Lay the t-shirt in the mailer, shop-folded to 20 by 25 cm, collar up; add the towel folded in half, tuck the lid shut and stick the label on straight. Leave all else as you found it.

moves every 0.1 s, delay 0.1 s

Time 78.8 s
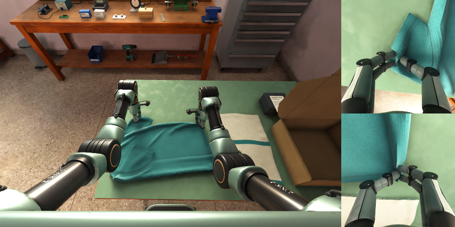C554 R540677361501600500489500599000t500496639i512508642m488509642e546615281 L454677369500600500511500401004t500509641i512488643m488488643e448608290 E500554

Rt500501501i500497500m500497500 L500499497t500495499i500506499m500507499
R500499497t500500501i500498500m500497500 L501499497t500497500i500505500m500505499
Rt500499501i500499500m500498500 L501499497t500496499
R501499497t500499501m500498500 L500499497t500496499
Rt500501500i500498500m500497499 L500499497t500494498i500507498m500507498
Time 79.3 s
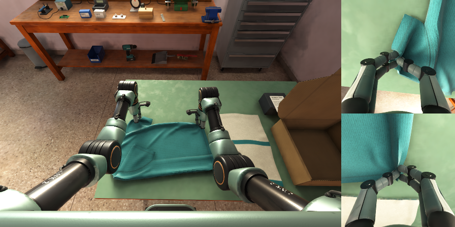C554 R540677360500600500489500599000t500494641i512508644m488508644e546615280 L454677369500600500511500401000t500505640i512492644m488492644e448609289 E500554

R501500497t500506498i500494498m500494498 L500499497
Rt500509496i500492497m500491497 L500499497t500490496i500510496m500510496
R500500497t500515492i500487494m500487494 L500499497t500486493i500513494m500513494
R500500497t500518490i500485493m500484492 L500500497t500483490i500516492m500516492
R500500497t500520488i500483492m500482491 Lt500480488i500518491m500518491
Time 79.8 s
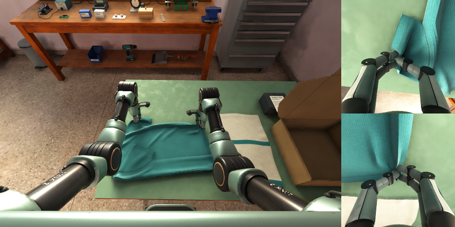C554 R540677359501600501489500599000t500495641i512507644m488507644e546616279 L454677368500600500511500401000t500505641i512493644m488493644e448610288 E500554

Rt500520488i500483492 L501500498i500519491m500519491
R500500498i500482491
Rt500520487m500481490 L500499498
Lt500480487i500519490m500519490
hold
